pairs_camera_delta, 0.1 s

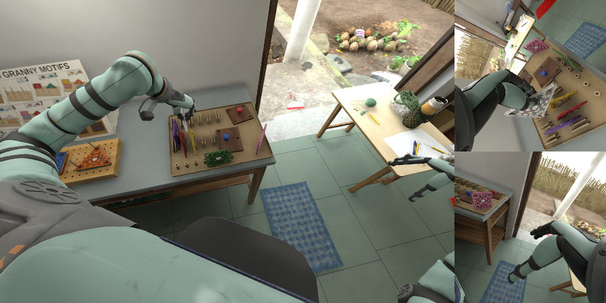R 462 74 458, -40 48 78, 0 -85 52, 81, tips 13 -10 103, 18 89 104, 3 90 105. L -140 -111 564, -20 39 90, -93 21 -29, 2, tips 13 -33 105, 18 -47 106, 3 -48 105. Base. Head 20 54. Camera 617, -3 -52 -85

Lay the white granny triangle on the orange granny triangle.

R: thumb thumb_x=+0 thumb_y=+0 thumb_z=+0 index index_x=+0 index_y=+0 index_z=+0 | L: position x=-52 y=+6 z=-3 rotation rx=-11.7 ry=-5.2 rz=-3.3 grip=-2 thumb thumb_x=+1 thumb_y=-10 thumb_z=-3 index index_x=-1 index_y=+7 index_z=-3 middle middle_x=+0 middle_y=+3 middle_z=-1 | base forward=+0 left=+0 turn_left=+0.0
